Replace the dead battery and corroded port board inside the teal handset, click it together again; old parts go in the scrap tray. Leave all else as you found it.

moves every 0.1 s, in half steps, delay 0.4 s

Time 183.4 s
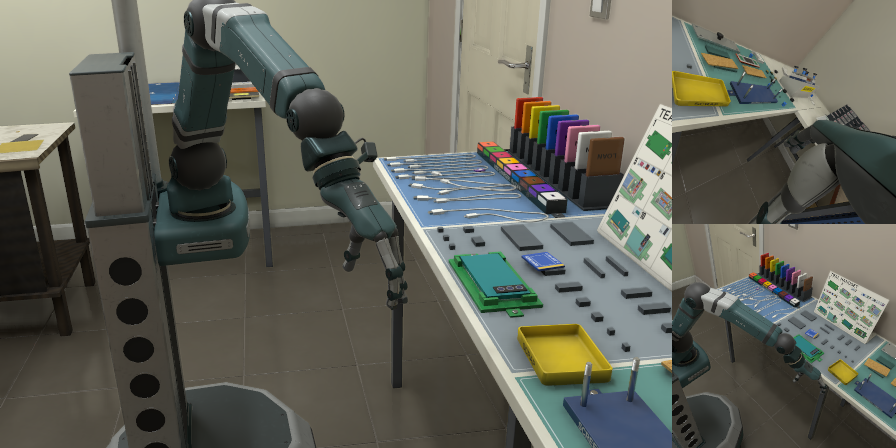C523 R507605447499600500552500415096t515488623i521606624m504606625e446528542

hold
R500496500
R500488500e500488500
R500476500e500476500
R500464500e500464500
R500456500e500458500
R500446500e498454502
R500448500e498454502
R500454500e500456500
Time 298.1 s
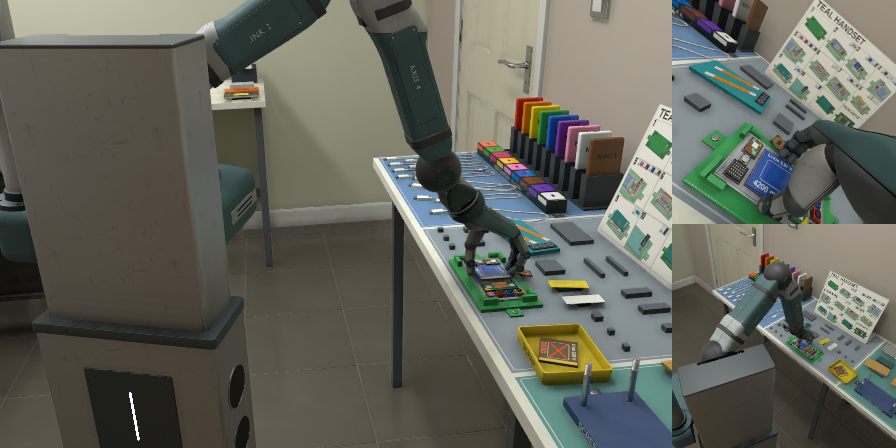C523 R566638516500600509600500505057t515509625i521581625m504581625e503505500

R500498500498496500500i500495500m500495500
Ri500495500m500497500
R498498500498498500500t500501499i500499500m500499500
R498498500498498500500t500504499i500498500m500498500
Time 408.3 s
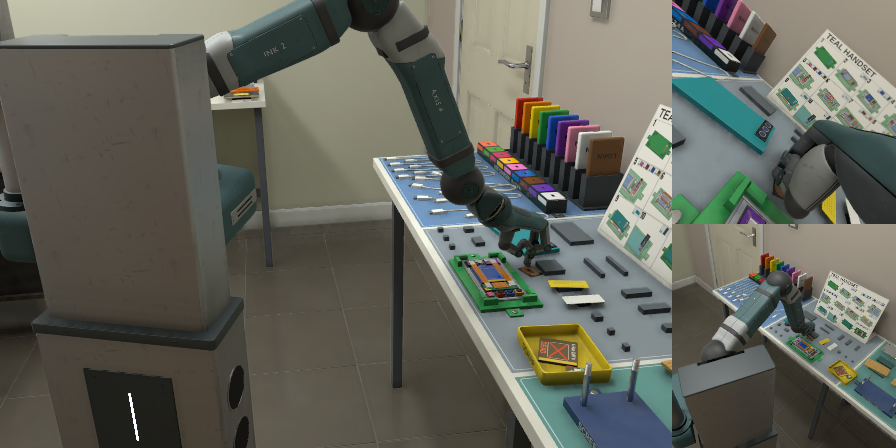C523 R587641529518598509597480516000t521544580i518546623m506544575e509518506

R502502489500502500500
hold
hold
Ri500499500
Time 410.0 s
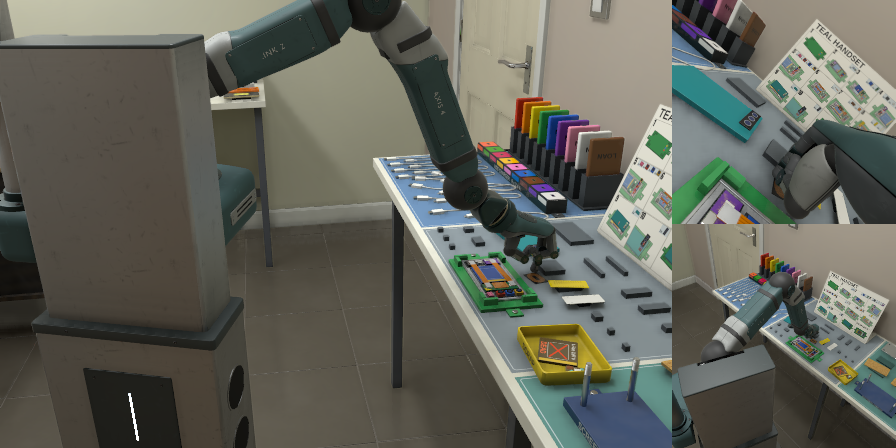C523 R588641522519598508597480512000t521544580i518546623m506544575e510518503

R501474494498500502500i500500501
R502470487499502506500i499504502
R503478483498504514500i499505502
R505488481497504519500
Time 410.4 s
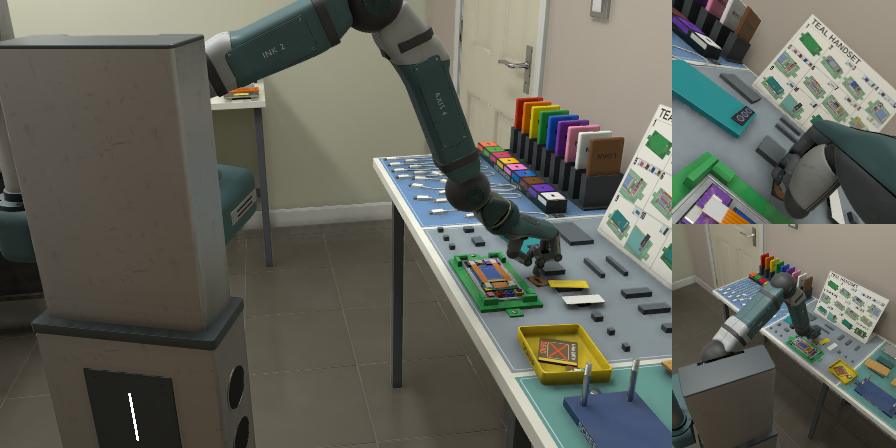C523 R589641519519598508598480510000t521544580i518544623m506544575e510517501

R505496483498504521500i500502501
R505498485497504519500i500501500
R504496487498502514500i500501500
R502498489499502508500
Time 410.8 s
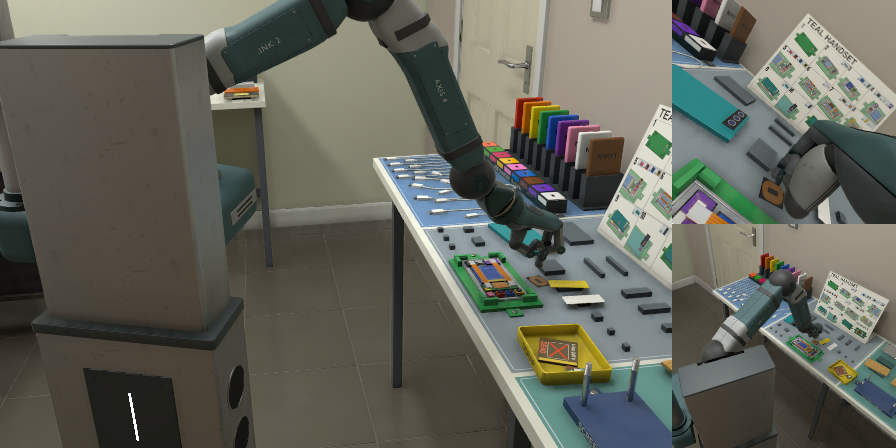C523 R589636517514599507599485509000t521544580i518546624m506544575e508513500

Ri500499500
R500500498500500502500
hold
Ri500501500
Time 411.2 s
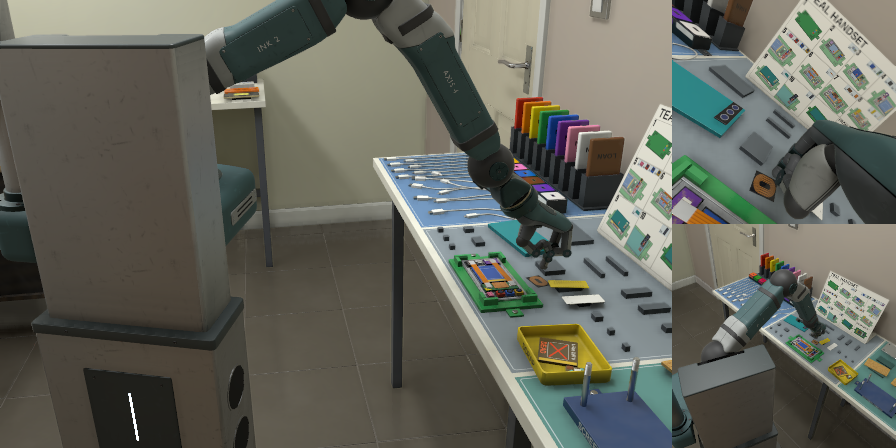C523 R589635514501600505600498507000t521544580i518547624m506544575e508512498

hold
Rt499500508i498510503
Rt498493527i497528505
Rt496469542i498544502
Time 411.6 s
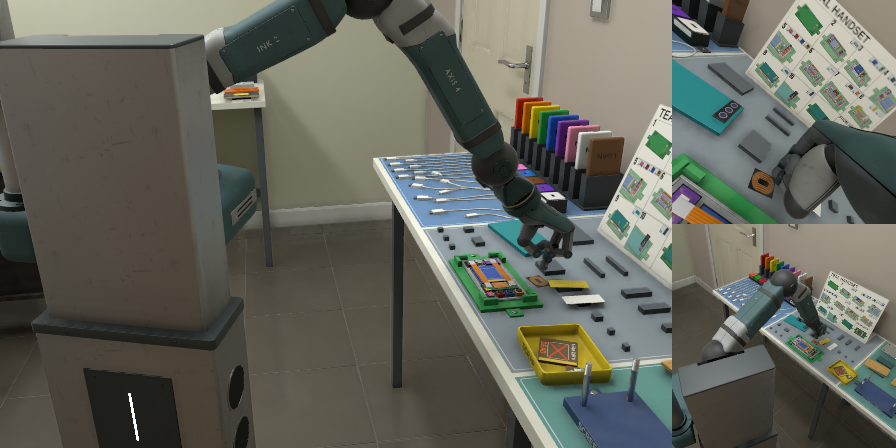C523 R589635513499600505600500506000t521544580i518546624m506544575e508512498

Rt495446534i500542498
Rt496451517
Rt498471502i500521495
Rt500489498
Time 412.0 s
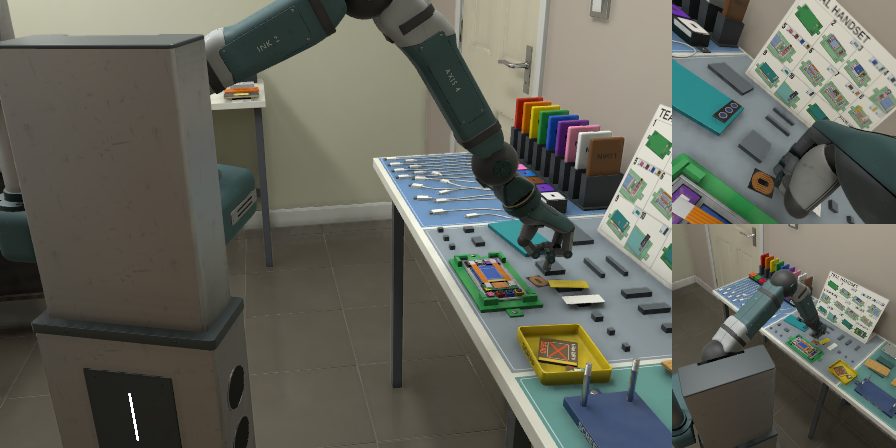C523 R589635513499600505600500506000t520544590i516557627m506544575e508512498

Rt500495499
hold
hold
hold
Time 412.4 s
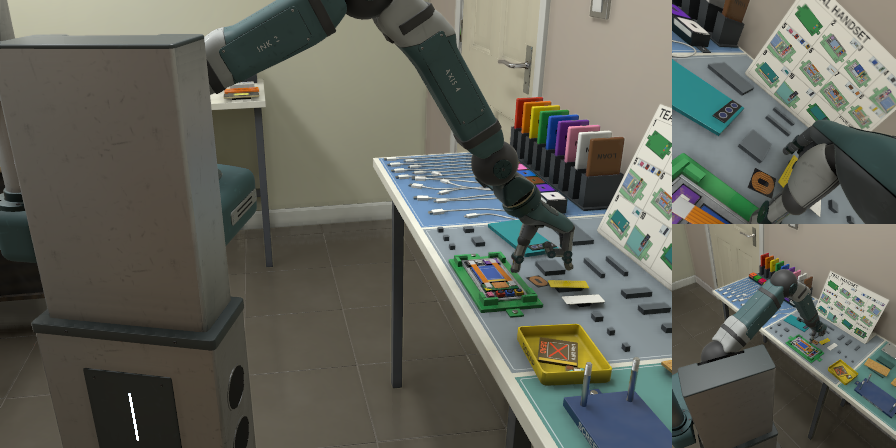C523 R589635513499600505600500506062t515492624i516595627m506544575e508512498

R505502503500500498500t500506501i500494500
R510506508501498496500t500512501i500488500
R512510512501498494500t500515501
R510510512501498494500t500510501i500495501m500500499
R510508510501498494500t500504500i500499500
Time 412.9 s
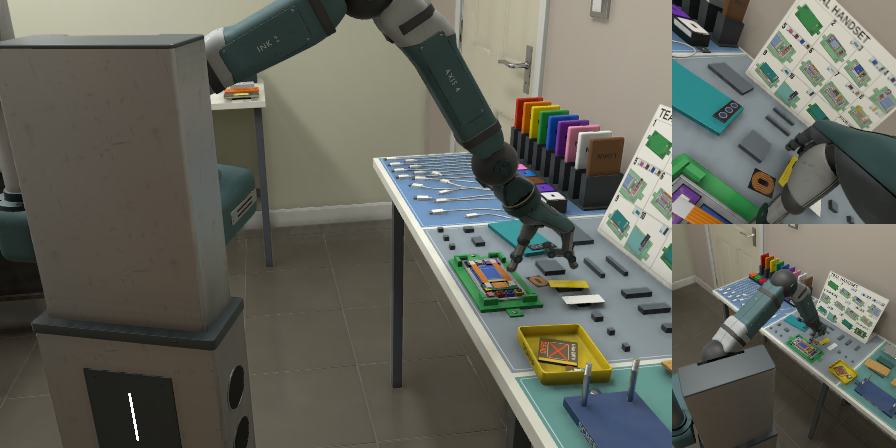C523 R589635513499600505600500506070t515487623i515602625m506544575e508512498

R510506508t500502500
R505506505
R501502504500500498500
hold
